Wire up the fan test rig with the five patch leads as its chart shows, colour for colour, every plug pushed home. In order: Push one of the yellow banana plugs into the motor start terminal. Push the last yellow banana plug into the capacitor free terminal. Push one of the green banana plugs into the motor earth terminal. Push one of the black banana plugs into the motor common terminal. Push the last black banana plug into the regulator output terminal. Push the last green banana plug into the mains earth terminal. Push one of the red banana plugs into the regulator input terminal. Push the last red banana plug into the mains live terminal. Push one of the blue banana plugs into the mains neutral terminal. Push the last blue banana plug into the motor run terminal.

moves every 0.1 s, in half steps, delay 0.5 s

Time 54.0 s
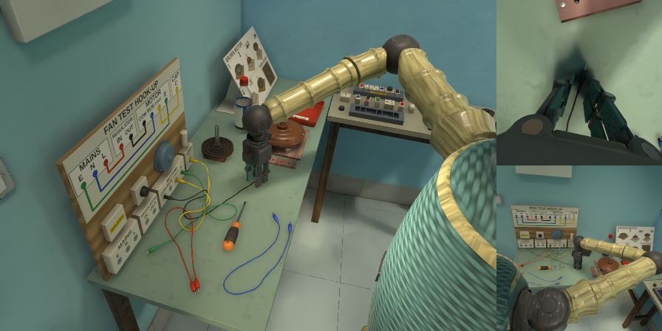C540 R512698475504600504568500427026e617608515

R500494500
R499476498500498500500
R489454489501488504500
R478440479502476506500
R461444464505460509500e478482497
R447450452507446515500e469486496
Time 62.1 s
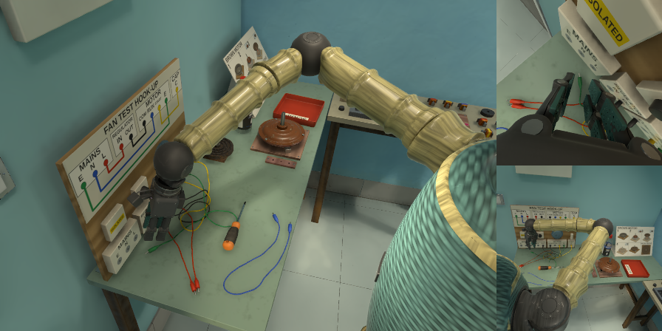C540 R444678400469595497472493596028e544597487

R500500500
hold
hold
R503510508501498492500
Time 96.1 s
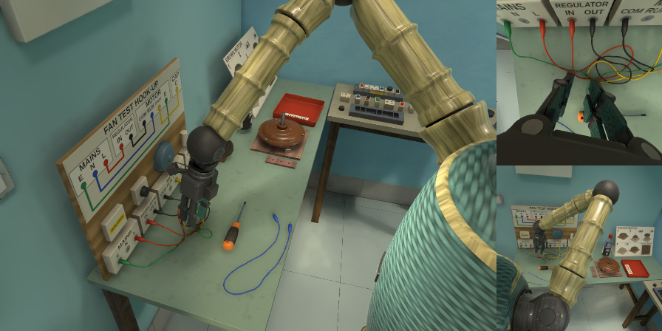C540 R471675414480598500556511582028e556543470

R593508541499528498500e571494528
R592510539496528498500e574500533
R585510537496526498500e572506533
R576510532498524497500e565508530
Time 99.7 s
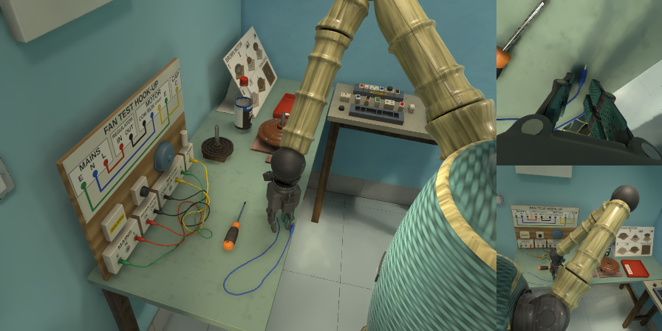C540 R528698427499600505596500528029e573545482

hold
R500508500501500502500
hold
hold
hold
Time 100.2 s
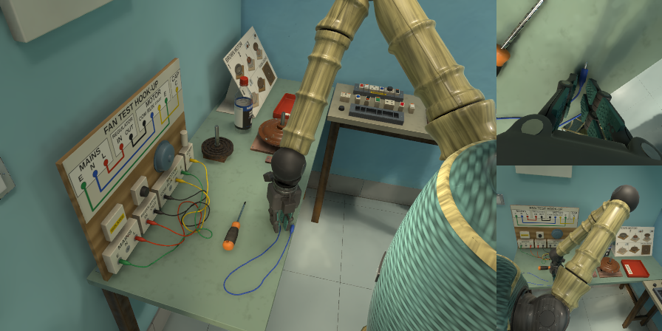C540 R528699427499600505596500528018e572546482

hold
R498492501
R497474500
R492450496500498503500e535468493
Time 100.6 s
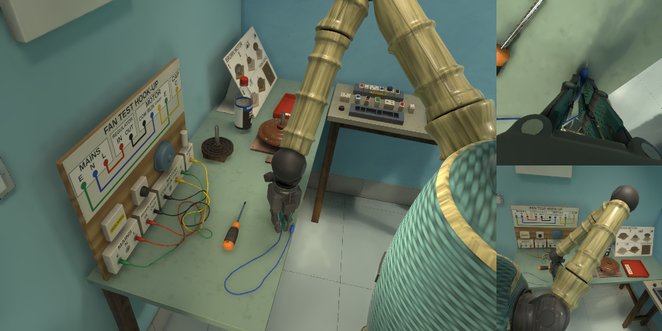C540 R528699427499600505596500527010e572546482

R484434492501494504500e544462491
R470428488501490507500e540458486
R458424482502486509500e536458481
R450416478503482513500e537460479
R447412478504482515500e538462480
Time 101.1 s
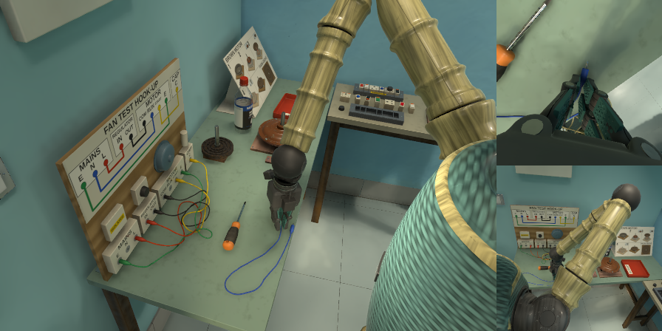C540 R528695427498600505596500528009e574544482

R445410479504482515500e536466481
R444412478504480515500e533470484
R443412476504480515500e529474485
R442412475504480515500e524478486
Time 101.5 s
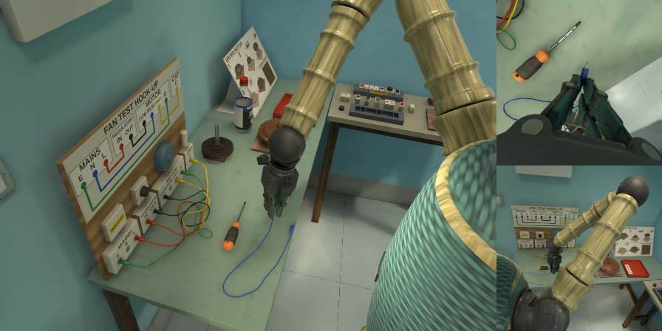C540 R521679424492600505593506536009e583535479

R438420473503478513500e514486489
R431428471503476513500e498492491
R420446466500472513500e478504497
R412466460497470510500e454520503
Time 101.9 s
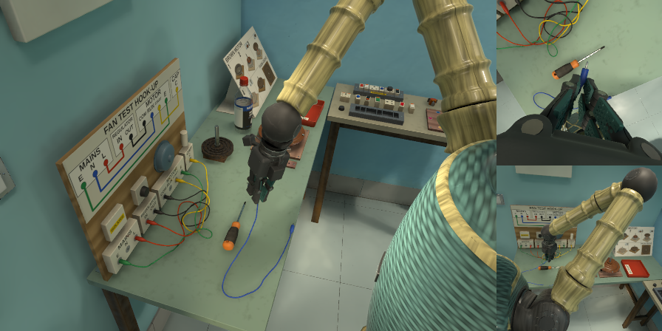C540 R509659419480598507586514549009e591527474

R411500458494468505500e433540512
R412532460490468503500e418556519
R420558464486470501500e413570525
R432574465484474500500e414582527
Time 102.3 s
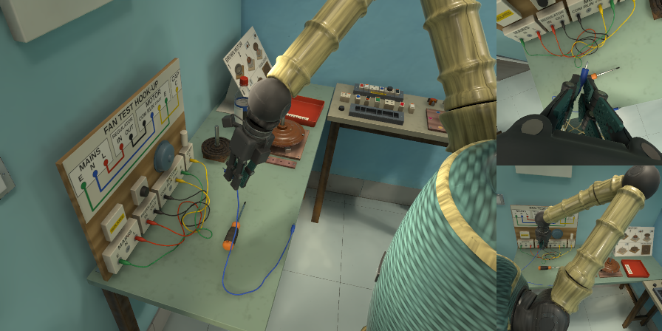C540 R494642413470595504574521564009e594523472

R440584469483476498500e418592529
R445590472485478497500e423600528
R446592471485478497500e426606525
R449594471483478498500e432612523
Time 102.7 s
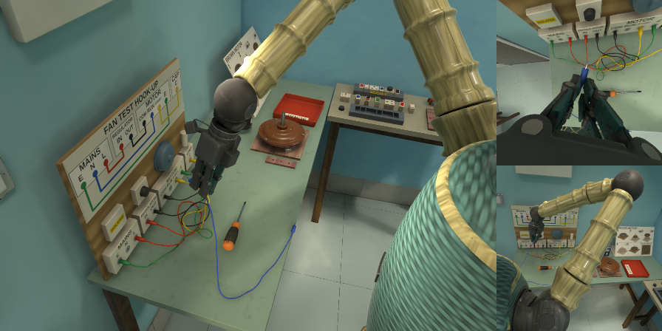C540 R475644404468594492556526578009e580531473

R451588473483480498500e439614520
R454582478484482500500e447610514
R462568481487486500500e462590510
R469550486490490500500e471570505
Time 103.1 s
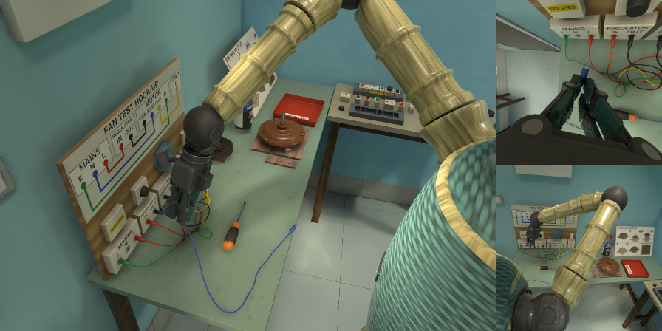C540 R462661397473593476543534584009e561550479

R472536494e478552502
R470526501497498500500e480540498
R471518505498498501500
R472508507
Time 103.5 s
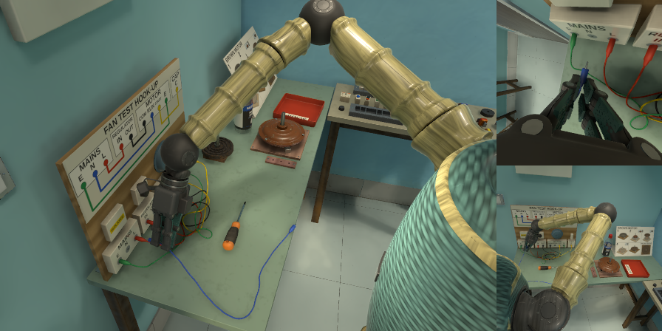C540 R451679391480590461530543585009e548573483

R485504504
R496502501500500500500
R500500500
hold
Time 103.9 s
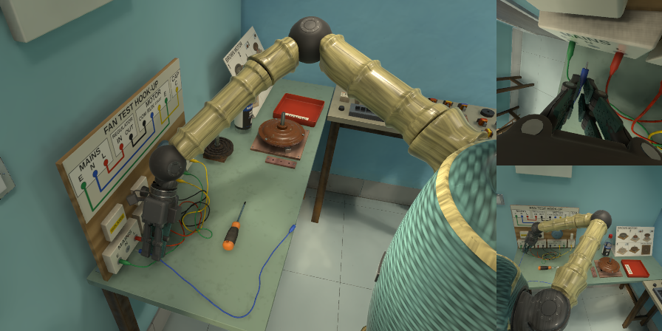C540 R444686390482588457527547584009e542586483

hold
hold
R496500501
R491500502
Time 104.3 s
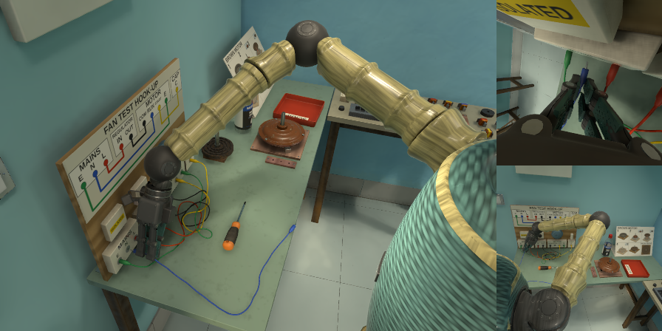C540 R442687391481588457527547584009e540588482

R491500502
R494500502
R494500502
R493500501
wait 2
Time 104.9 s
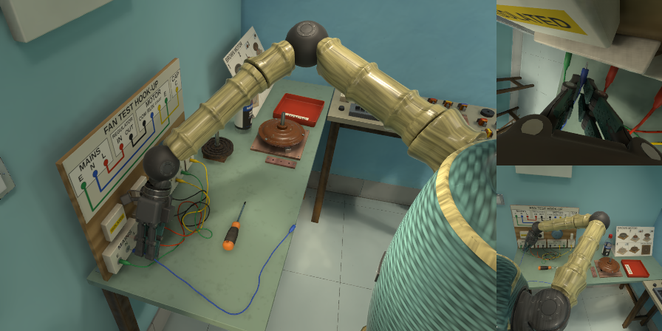C540 R441687391481588457527547584009e540588482

R496498501500500503500
hold
hold
R491498502
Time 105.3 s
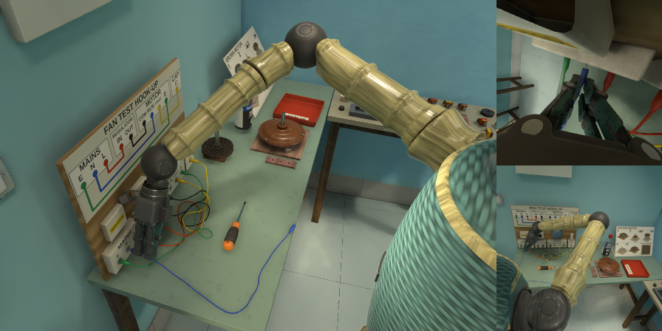C540 R440687392482588457527547584009e539589481

R485500504
R479500506501502504500
R478500507
R476500509501502504500
R472502510502502506500
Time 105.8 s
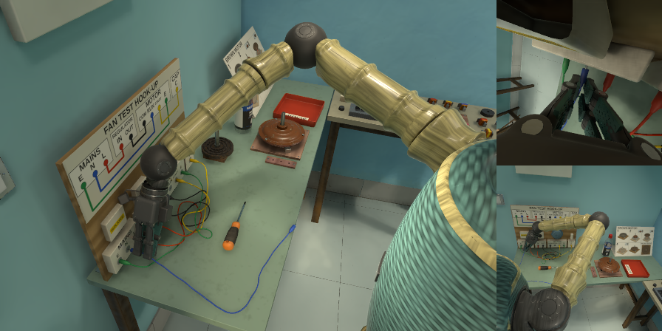C540 R439687392482588457527547584009e539589482

hold
hold
hold
hold
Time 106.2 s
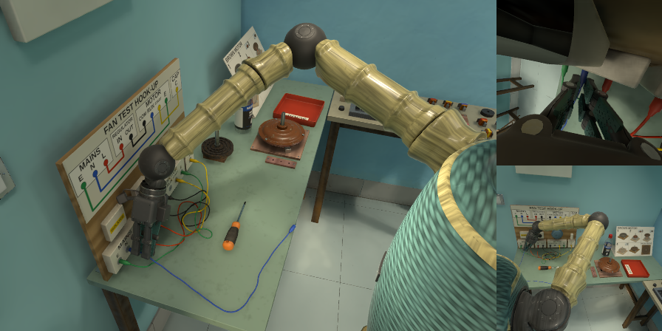C540 R438687392482588457527547584009e539589481

hold
R485500507500502503500
R491500505e504506505
R497502502500502503500
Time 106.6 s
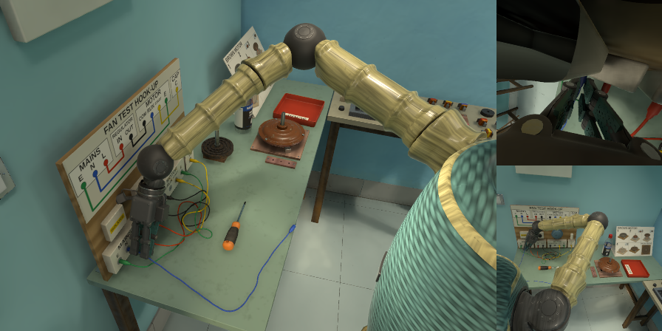C540 R437687393482588457526547585009e538589480

R501500502500502500500
R503500500
hold
R503500500500500500500
hold
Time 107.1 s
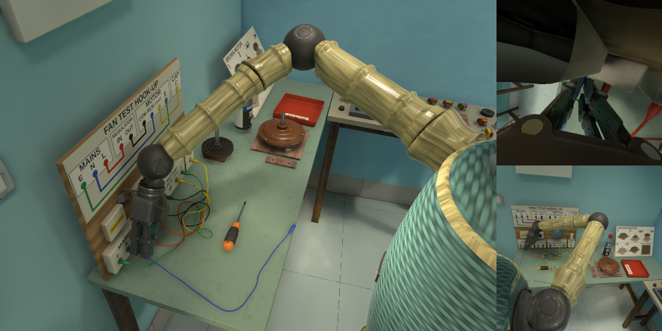C540 R437687393481588457526547584009e539590481

hold
R503500500502500499511
hold
hold
hold
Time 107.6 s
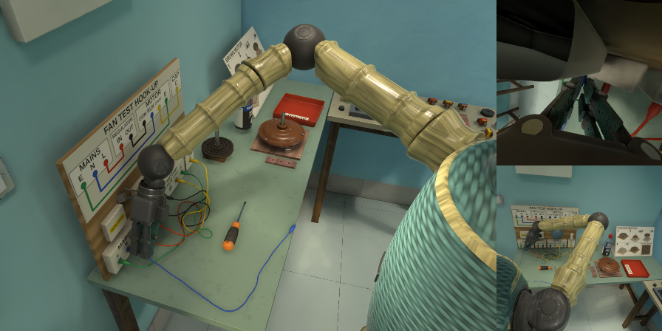C540 R437687392481588456526547584009e539590481

R500498500
R507488505
R516474510500502500500
R531464516502506499500
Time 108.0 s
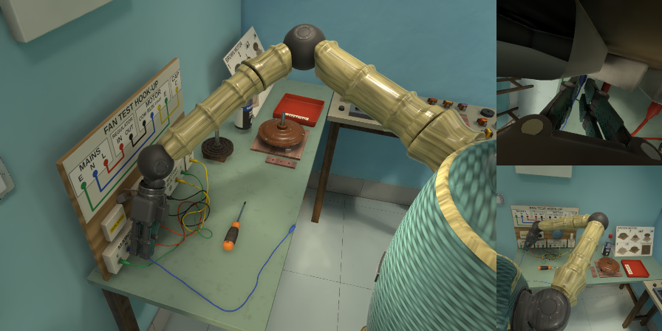C540 R437687393482588457526547584021e539590481

R545462521506512498508e540446515
R561472523511522494500e543424507
R571482523512528493500e538408490
R574488523515532493500e535400480
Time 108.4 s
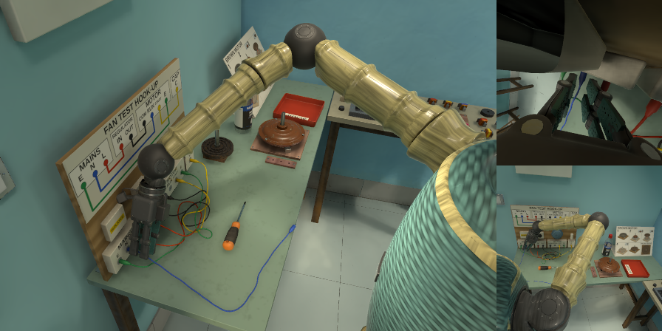C540 R438686393482588457526547584020e540589482

R574490523516532495500e530400471
R574492523515532496500e529398462
R574492523515534496500e527402453
R576492522512534496500e528408452
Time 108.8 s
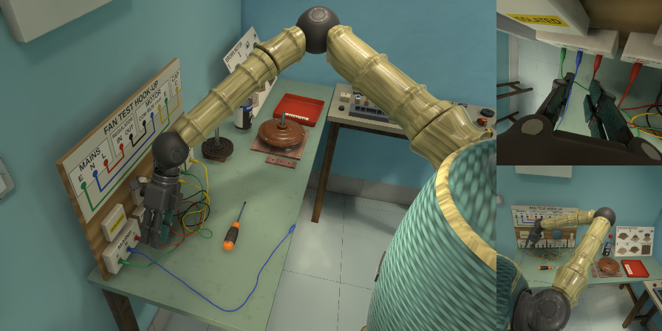C540 R448679398479590463536543583028e547577484

R578494525512536496500e529420456
R581496525509536495500e531432462
R582498527505536493500
R582498530504536492500
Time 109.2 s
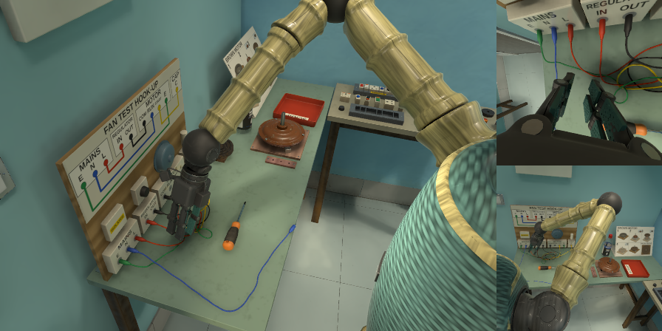C540 R464677403475594478556533576028e555555478

R582500530503536490526e539468495
R582502530500536490500e541478506
R582504530499536488500e543484512
R582506530499534488500
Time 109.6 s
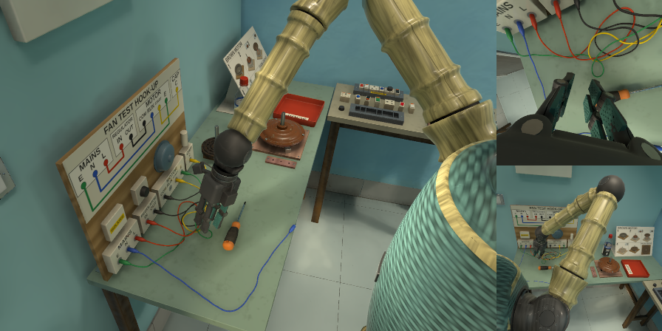C540 R481676409473596493576526560028e562538469

R579506529496534488500
R580506531494534487500
R578506530496534485500e549500523
R574508529496532485500e546504522
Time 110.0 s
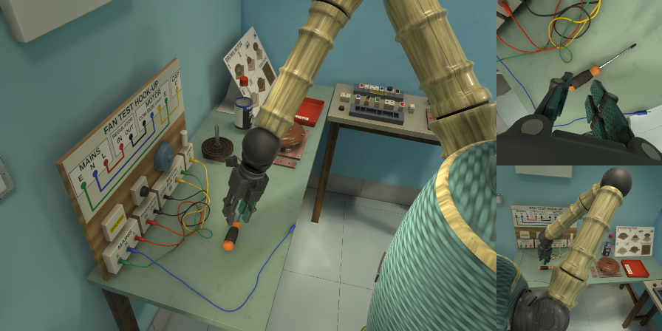C540 R499676415477597501590521537045e571530468

R565508525497528487500e542504521
R550506519499522488500e530504515
R531504514498516491500e519502508
R515502506
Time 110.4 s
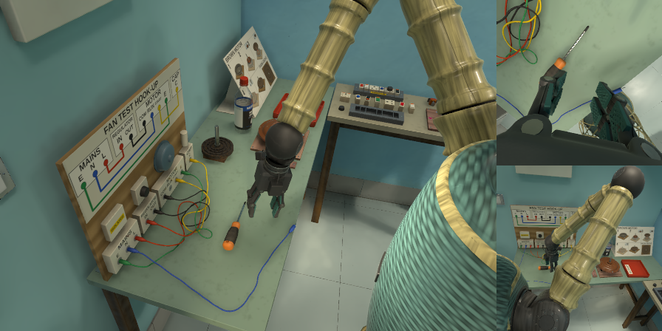C540 R517677422486599502598514512054e582527471

hold
hold
R500500500
hold
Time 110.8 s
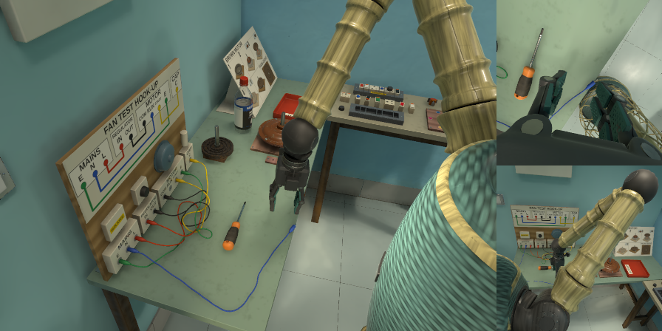C540 R531678427495600502599506490054e592528476

hold
hold
R500510490
R502524480500500497500
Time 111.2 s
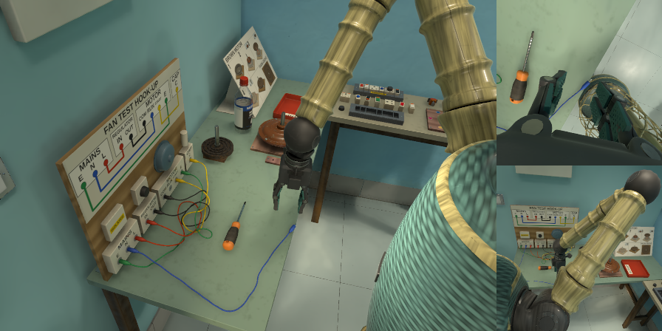C540 R533679428497600501599503487054e593528476

R501538469e432512485
R503546462500500497500e418518483
R504546466500500497500e424522484
R503540472500500497500e437524488
R501536482
R501532492
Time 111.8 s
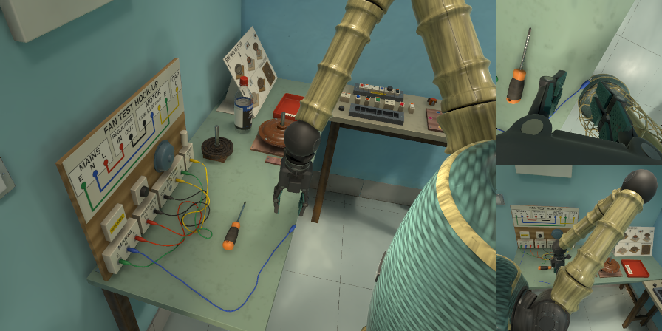C540 R534681426498600502599503487054e589528475

R500528497
R499524498500500500470
R492514503
R483504508
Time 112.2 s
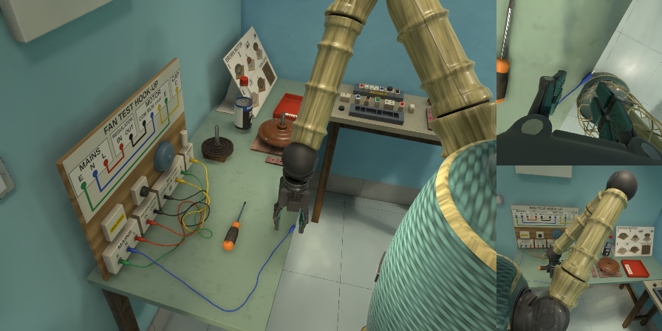C540 R534691419500600502599500487055e572533472

R479500512
R476500511502500499500
R479500509503500500500
R484502505503500500500
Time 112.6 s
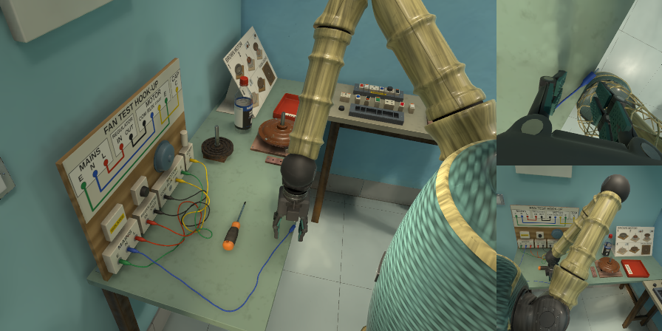C540 R534698418500600502599500487050e565538472

R491506505503500500500
R497510502504500499500
hold
R500510500503500500500
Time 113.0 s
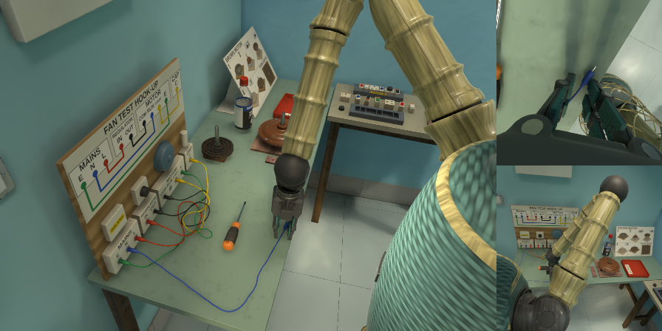C540 R530698421501600503599500487024e564538471

hold
hold
R500510500503500500490
R500510500503500500490
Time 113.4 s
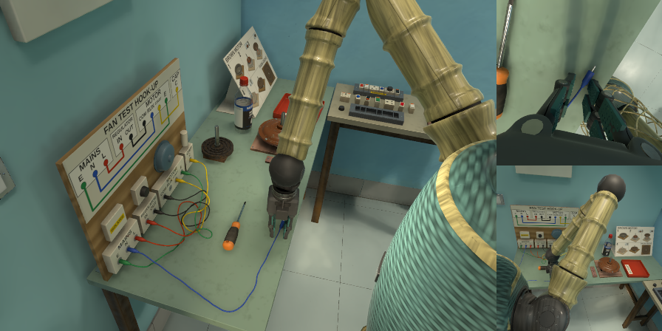C540 R528699421501600505599500487024e562538470

R500510500502500499490
R497510502503500500485
hold
R500508500
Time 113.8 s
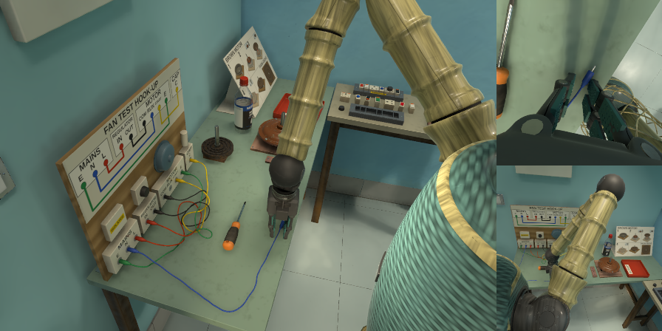C540 R528699421501600505599500487024e562538469

hold
hold
R501494502
R503476500e523482500
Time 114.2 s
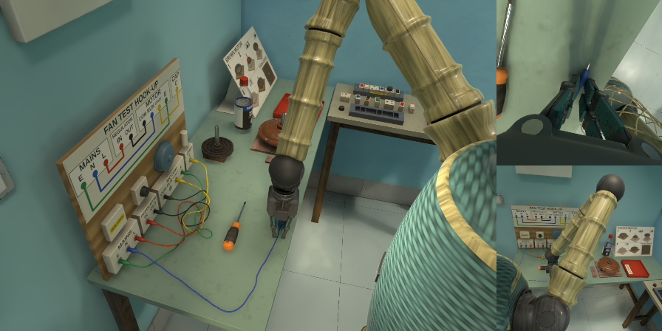C540 R528699421501600505599500487010e561538469

R503452500500498500500e546468500
R497436502500494503500e559456497
R482426504502488506500e566454496
R471420505503484508500e570458498
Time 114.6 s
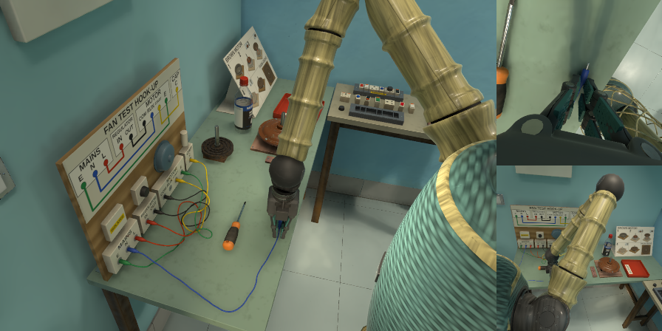C540 R528699421501600506599500487009e561538469

R465412507502480509500e577460500
R462406510503478510500e581466502
R459404509504478512500e579474504
R458406508506478511500e575482505
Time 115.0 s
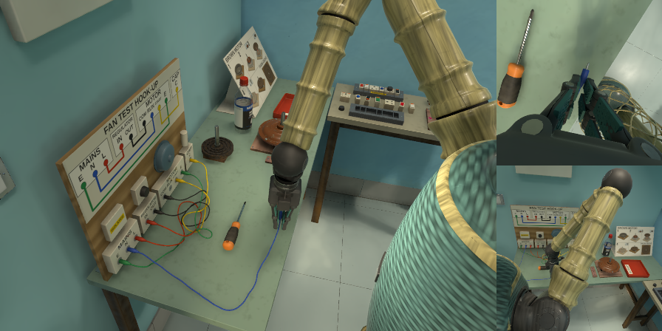C540 R527688422499600506600502490009e570531468

R458404508506478511500e568486505
R458404508506478511500e563490506
R456404509506478511500e555492505
R456408509507476509500e547496504
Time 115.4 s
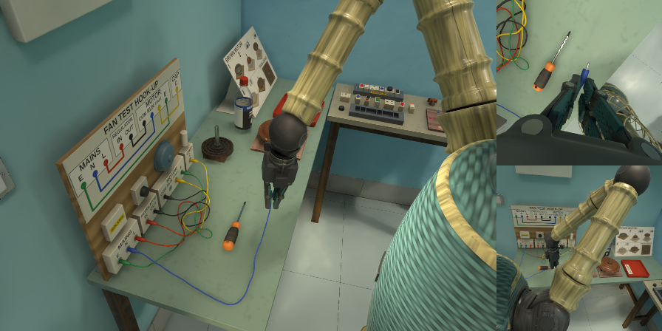C540 R520668424490599508599509506009e587523469

R452410513510474510500e535498503
R447414514512472509500e521500501
R447430514514472504500e502500499
R446448515517470502500e485500497
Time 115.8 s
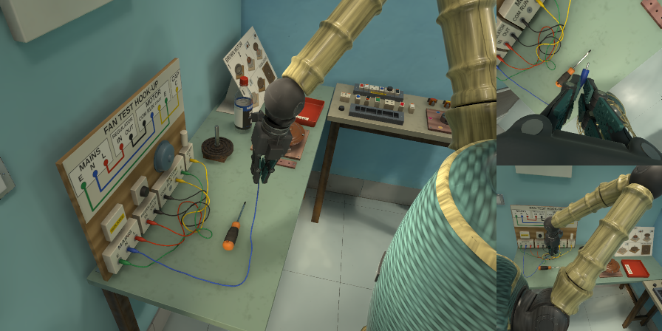C540 R511647425481598509596516523009e602519470

R444474516517468499500e466502496
R445496518518470496500e452504494
R451522518517472492500e441506493
R455544518519474488500e430510492
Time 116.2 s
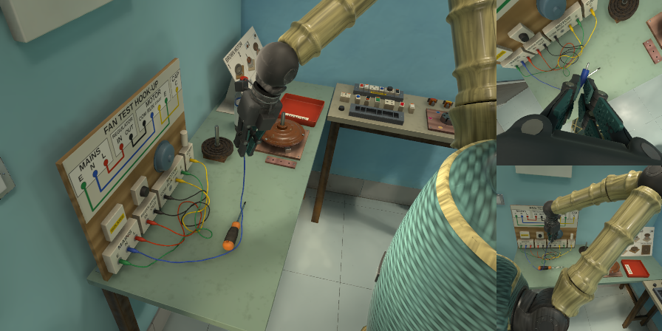C540 R500628428473596512588520543009e611519471

R458564518519474485500e417516492
R461580518516476482500e410520489
R465590517514478482500e406526488
R470596514514480482500e406532488
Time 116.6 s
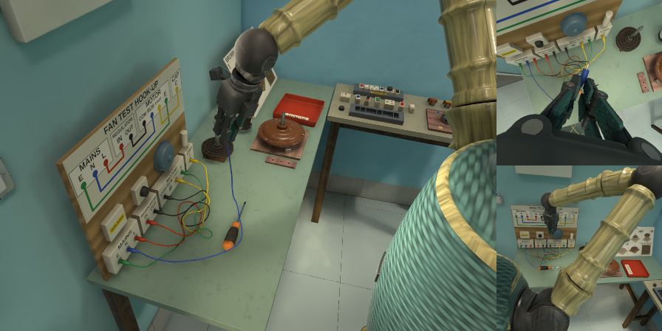C540 R488623432472594517576511564009e604519470

R473598514512480480500e405538486
R473600514512482480500e405544486
R473600514511482479500e406550485
R473598514509482480500e411554484
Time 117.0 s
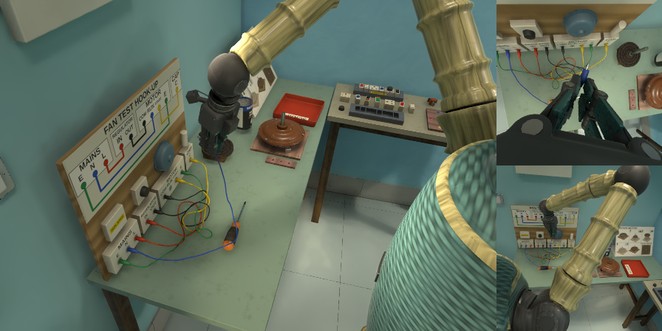C540 R479638436480595524562493578009e586523468

R476590514509482483500e419554485
R477580513508484484500e430552486
R479562509506488488500e444544488
R481546508505492491500e457536491
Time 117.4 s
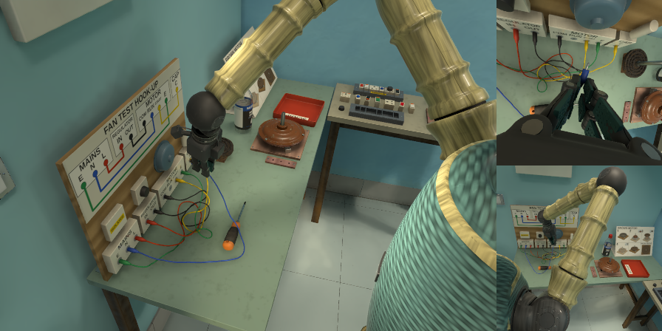C540 R473660439491595531548477585009e565531466

R479532509502494493500
R475526510502496496500
R473518508
R475510507
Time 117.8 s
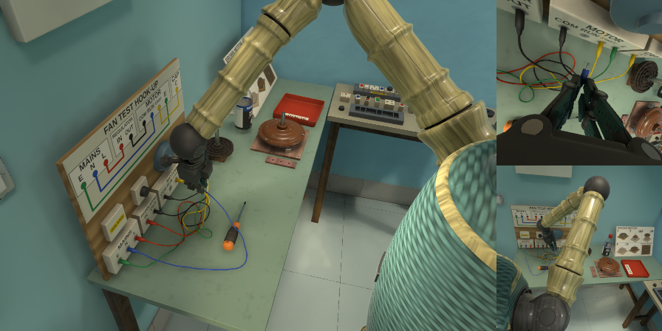C540 R467679442500593536533466588009e548543462

R485502504
R496500501
hold
hold
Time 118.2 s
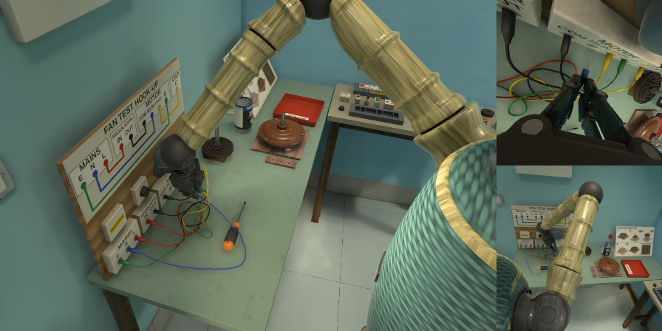C540 R462686445503592538528462588009e540550461

hold
R494500502
R489500506
R488500504
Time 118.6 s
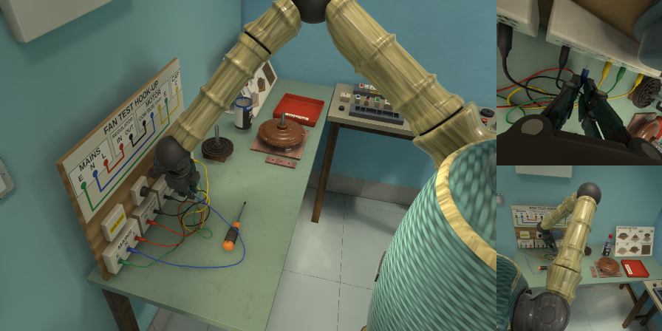C540 R459687445503592538528462588009e537552460

R490500503
R491500502
R493500501
R493498501
hold
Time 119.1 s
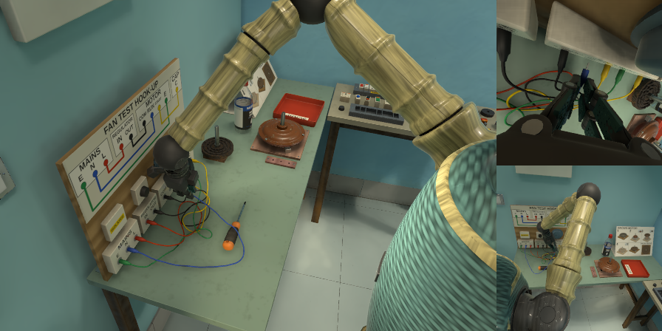C540 R458687446503592538528462588009e537552460

hold
hold
R491498502501498504500e501504504
R485498504
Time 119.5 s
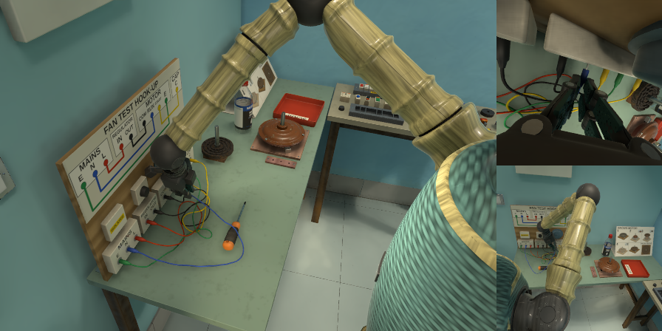C540 R457687446504592538528463588009e536553460

R481498505
R479498506501500504500
R477500506
R473500508502498506500
hold
